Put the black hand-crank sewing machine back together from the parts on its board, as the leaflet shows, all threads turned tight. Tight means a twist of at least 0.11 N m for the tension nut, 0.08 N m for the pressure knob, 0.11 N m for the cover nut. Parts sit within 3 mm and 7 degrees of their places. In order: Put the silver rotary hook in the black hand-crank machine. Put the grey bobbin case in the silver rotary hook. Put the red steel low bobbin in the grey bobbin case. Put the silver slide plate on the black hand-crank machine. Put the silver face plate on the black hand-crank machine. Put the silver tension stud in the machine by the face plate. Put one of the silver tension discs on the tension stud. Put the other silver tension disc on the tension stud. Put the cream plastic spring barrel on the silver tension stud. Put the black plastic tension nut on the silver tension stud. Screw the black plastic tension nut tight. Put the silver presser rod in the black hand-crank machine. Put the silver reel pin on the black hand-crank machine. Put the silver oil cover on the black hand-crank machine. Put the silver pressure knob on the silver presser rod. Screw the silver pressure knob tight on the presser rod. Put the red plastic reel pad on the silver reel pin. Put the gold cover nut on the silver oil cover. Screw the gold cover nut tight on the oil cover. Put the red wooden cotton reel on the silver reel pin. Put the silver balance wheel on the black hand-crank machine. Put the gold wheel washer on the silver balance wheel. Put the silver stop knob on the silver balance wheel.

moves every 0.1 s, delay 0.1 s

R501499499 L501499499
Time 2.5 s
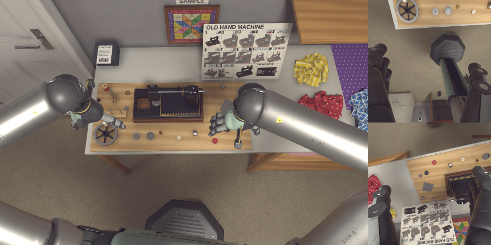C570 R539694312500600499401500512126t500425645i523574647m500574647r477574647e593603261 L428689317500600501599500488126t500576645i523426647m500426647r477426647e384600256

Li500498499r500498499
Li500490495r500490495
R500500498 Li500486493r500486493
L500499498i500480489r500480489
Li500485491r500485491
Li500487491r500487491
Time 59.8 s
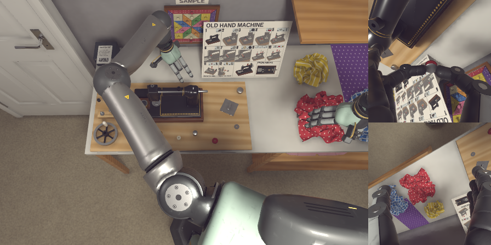C570 R620693313500600499409500541126t500425645i523574647m500574647r477574647e657603249 L484737403519598504446507584013t500518629i523422645m500488630r477411640e448649330

L447497480502539500500
L451502479503538500500
L454510476503538501500
L458520473504538501500
L467533471504534502500e481520485
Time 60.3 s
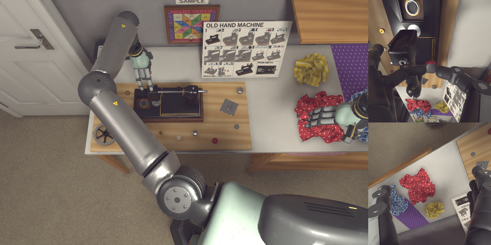C570 R620694313500600499409500541126t500425645i523574647m500574647r477574647e657603249 L456737393519598495514502599013t500518629i523422645m500488630r477411640e439648324

L477543470504529503500e481526484
L488551473504526503500e487526488
L497553479504522503500e493523493
L501549485503518502500e500519500
L502542491502514501500e505516506
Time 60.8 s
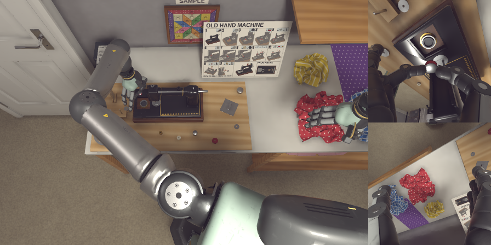C570 R620693313500600499409500541126t500425645i523574647m500574647r477574647e657603249 L445761379512599493563498578013t500518629i523422645m500488630r477411640e431660316

L502530496501508500500e508511508
L501520498
L500510498
hold
hold
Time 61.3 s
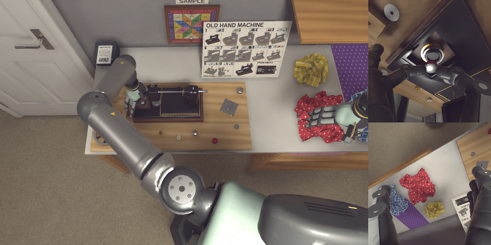C570 R620694313500600499409500541126t500425645i523574647m500574647r477574647e657603249 L445777377510599493573497569013t500518629i523422645m500488630r477411640e433666318

hold
L501499499
hold
Li500495498m500507497r500498499
hold
Li500495498
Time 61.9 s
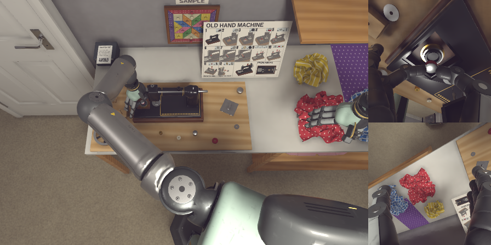C570 R620694313500600499409500541126t500425645i523574647m500574647r477574647e657603249 L445777377510599493573497569013t500518629i523421644m500488630r477411640e433666318

Li500495498r500498499
Li500495497
Li500495497
Li500495497
Li500496497r500498499
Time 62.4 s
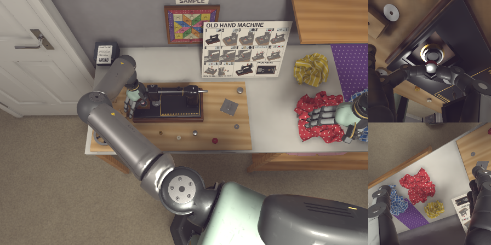C570 R620694313500600499409500541126t500425645i523574647m500574647r477574647e657603249 L445777377510599493573497569013t500518629i523411640m500488631r477409638e433666318

hold
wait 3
L502499499
hold
hold
L500498499
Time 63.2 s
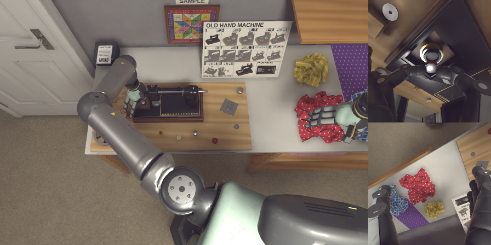C570 R620694313500600499409500541126t500425645i523574647m500574647r477574647e657603249 L446777377510599493573497569013t500518629i523409638m500488631r477409639e433666319

hold
L501499499
L501501500
L501503500501500500500
L501504500
L501503500501500499500
L501503500501500499500
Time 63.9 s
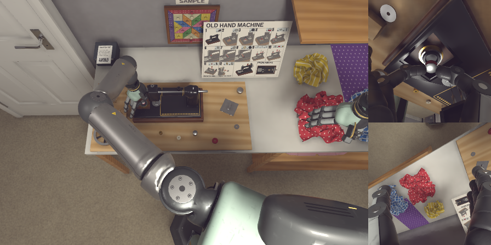C570 R620694313500600499409500541126t500425645i523574647m500574647r477574647e657603249 L446779378510599494573497569013t500518629i523409638m500488631r477409639e433666319

L501504500
L501504500501500500500
L501503499
L501502499i500496497r500498499
L501502499
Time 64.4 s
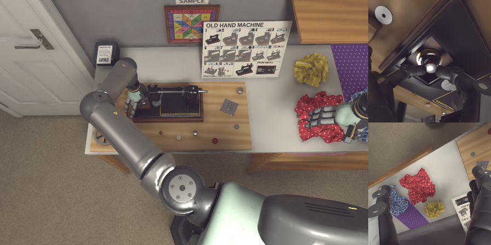C570 R620694313500600499409500541126t500425645i523574647m500574647r477574647e657603249 L446781379511599495573496568013t500518629i523409638m500488631r477407637e434667320

L501502499i500496497r500498499
L501501499i500496497r500498499
L501498499i500496497
Li500496497r500498499
hold
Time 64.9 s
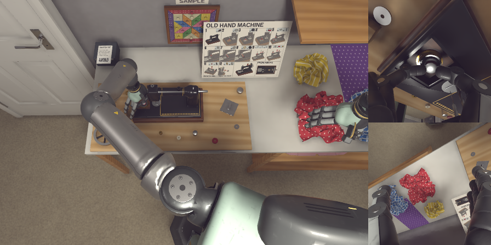C570 R620694313500600499409500541126t500425645i523574647m500574647r477574647e657603249 L446782379511599495573495568013t500518629i523403633m500488631r477404635e434667320

hold
hold
hold
hold
L500498498
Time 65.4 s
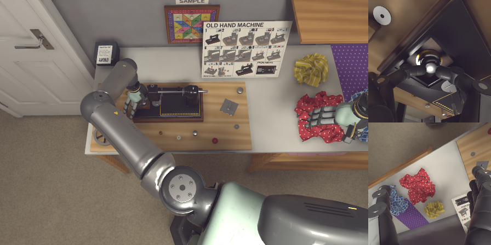C570 R620694313500600499409500541126t500425645i523574647m500574647r477574647e657603249 L446782379511599495573495568013t500518629i523401632m500488631r477404635e434667320

L500497498
L500497498
L499498497
L499499497
L500501498
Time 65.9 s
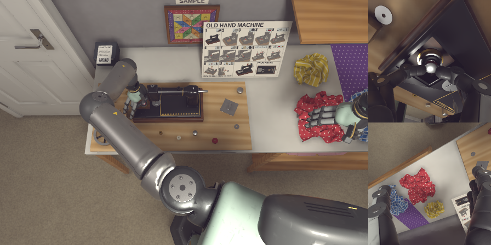C570 R620694313500600499409500541126t500425645i523574647m500574647r477574647e657603249 L446782378511599495573495568013t500518629i523401632m500488631r477404635e434667319

L500501499
L500501499
L500501498
L501501498
L501501498
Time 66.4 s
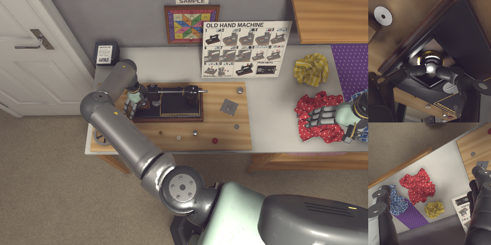C570 R620694313500600499409500541126t500425645i523574647m500574647r477574647e657603249 L446783378511599495573495569013t500518629i523401632m500488631r477404635e434668320

L501501499
L500502499
L500499499
hold
hold
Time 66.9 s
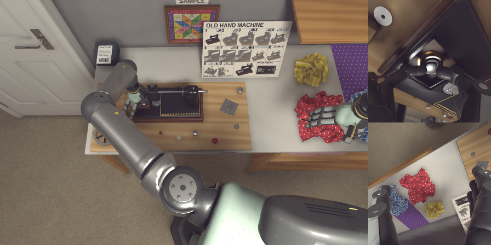C570 R620694313500600499409500541126t500425645i523574647m500574647r477574647e657603249 L445783378511599495573495569013t500519629i523401632m500488630r477404635e434668320

hold
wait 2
Lt500497498i500498499m500505498
Lt500499499i500499500m500502499r500499500
Lt500501500i500501501m500499500
Li500501500
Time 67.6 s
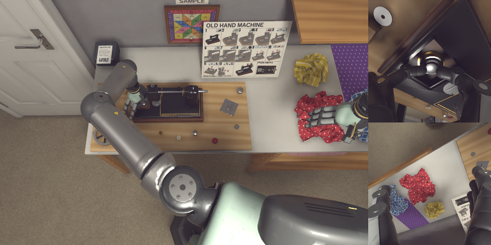C570 R620694313500600499409500541126t500425645i523574647m500574647r477574647e657603249 L445783378511599495573495568013t500519629i523399631m500488630r477404635e434668320

Lt500501500i500501501m500498500r500500501
Lt500502500m500498500r500502502
L501498498t500504500m500496500r500501501
Lt500504500i500499499m500496500r500499500
Lt500502500i500498498r500499499
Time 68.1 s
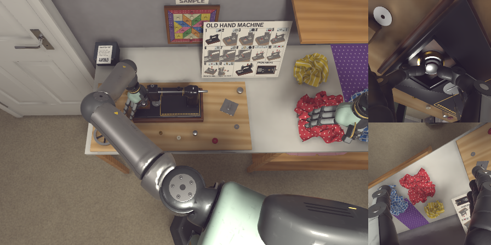C570 R620694313500600499409500541126t500425645i523574647m500574647r477574647e657603249 L446783378511599495573495568017t500521629i523400632m500486630r477405636e434668320

Lm500498500
L500497499t500499500i500498498m500498500r500498499
L500491499i500497497m500498500r500496497
L500484499i500496496r500496496
L500479499t500499500i500496496r500496497
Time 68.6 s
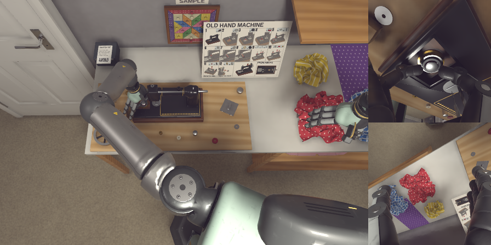C570 R620694313500600499409500541126t500425645i523574647m500574647r477574647e657603249 L446782378511599495573495568022t500522629i523401632m500482630r477402633e434667319

L499478500r500496497
L495479504
L491481509
L490484511r500498498
L492489508
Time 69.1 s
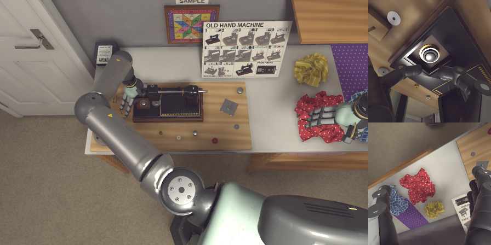C570 R620693313500600499409500541126t500425645i523574647m500574647r477574647e657603249 L443771381511599495573495569022t500521629i523401632m500481630r477399631e432664318

L495494504
L499497501
hold
hold
L507500509501502500500
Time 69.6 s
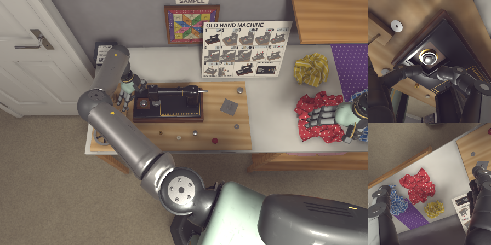C570 R620694313500600499409500541126t500425645i523574647m500574647r477574647e657603249 L441769383511599495573495569022t500521629i523401632m500481630r477399631e434664319

L515500520501507500500
L528499528502514500500
L540498530503521500500
L550496527503527500500
L554496521503529501500
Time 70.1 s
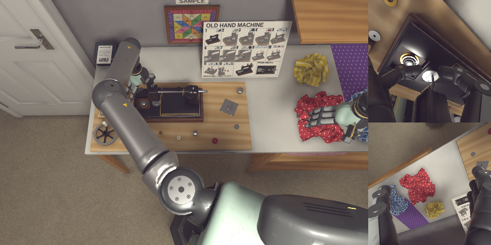C570 R620694313500600499409501541126t500425645i523574647m500574647r477574647e657603249 L452769395511599496585493552022t500521629i523401632m500481630r477399631e445665329

L558497518504529502500
L558499515503527503500
L560501511503526503500
L561503507502524503500e543498516
Re499501503 L561504501502521502500e541498514
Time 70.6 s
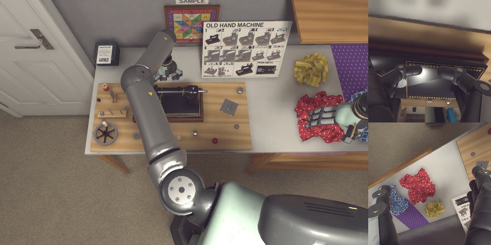C570 R620694313500600499409500541126t500425645i523574647m500574647r477574647e657603248 L486769405504600497600496498022t500521629i523401632m500481630r477399631e469663342

L560504495501519502500
L559505488501516502500
L558509482501513502500
L557508479501510501500
L555509475500508501500
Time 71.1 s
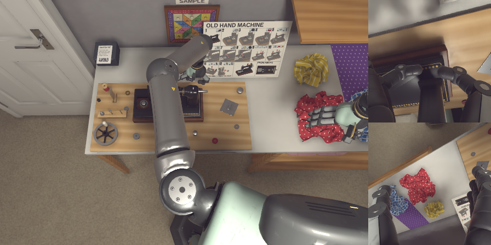C570 R620694313500600499409500541126t500425645i523574647m500574647r477574647e657603249 L515772402499600498595500469022t500521629i523401632m500481630r477399631e483663345

L554510472500506501500
L552510470500505501500
L551511468500504500500
L548512468500503500500
L538514473
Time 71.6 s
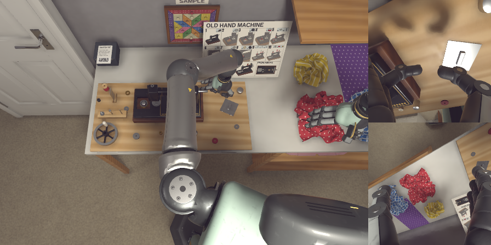C570 R620694313500600499409500541126t500425645i523574647m500574647r477574647e657603249 L544778387497600498591502459022t500521629i523401632m500481630r477399631e498667346

L527517478500501499500
L514517488501501499500
L505517495
L499510500500500500500
hold
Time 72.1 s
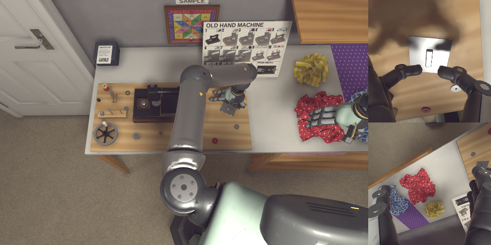C570 R620694313500600499409500541126t500425645i523574647m500574647r477574647e657603249 L556787378497600499590502457022t500521629i523401632m500481630r477399631e507673345

hold
hold
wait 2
L499499500
hold
hold
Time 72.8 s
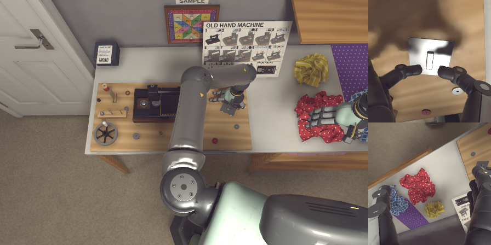C570 R620694313500600499409500541126t500425645i523574647m500574647r477574647e657603249 L556788378497600499590502457022t500521629i523401632m500481630r477399631e507674345

L499499498
hold
hold
L500501499
L499504498500501499500
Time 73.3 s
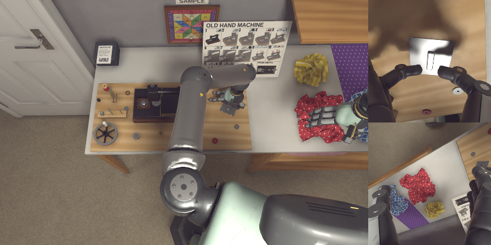C570 R620694313500600499409500541126t500425645i523574647m500574647r477574647e657603249 L556788378497600499590502457022t500521629i523401632m500481630r477399631e507674345

L499505497
L498505498
L499505498
L499505498
L500505499
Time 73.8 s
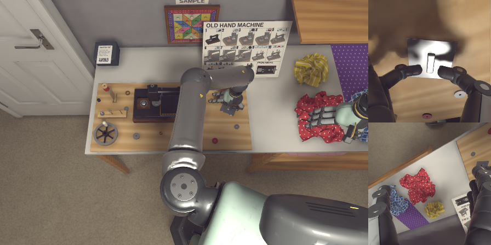C570 R620694313500600499409500541126t500425645i523574647m500574647r477574647e657603249 L556791378498600498590501456022t500521629i523401632m500481630r477399631e507675345

L500504499
L499504499
L499503499
L499503499
L500502499
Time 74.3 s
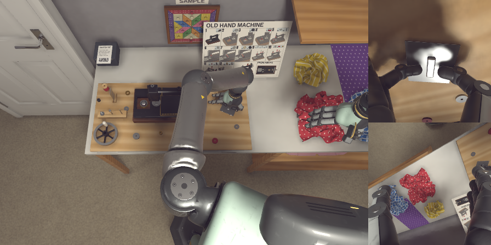C570 R620694313500600499409500541126t500425645i523574647m500574647r477574647e657603249 L556794378498600499590501456022t500521629i523401632m500481630r477399631e508677344

L500502499
L500502499
L500499499
L499499499t500500501m500499501
L499499499
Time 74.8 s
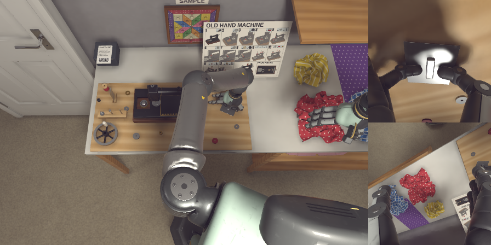C570 R620694312500600499409500541126t500425645i523574647m500574647r477574647e657603249 L556795378498600499590501456022t500521628i523401632m500481630r477399631e508678344

hold
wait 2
Lt500499500i500496497m500501500r500498498
L499500499t500495500m500505500
L499501500
L499502500m500505500
